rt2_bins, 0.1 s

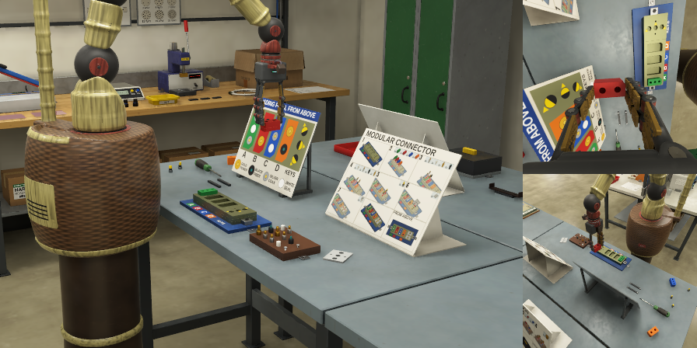R 510 -254 288, -2 0 -100, -94 35 2, 57. Base. Camera -1179 -1857 725, 69 67 -26, 70 -72 0

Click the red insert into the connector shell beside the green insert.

0 113 135 120 129 128 129 166 128 128 128
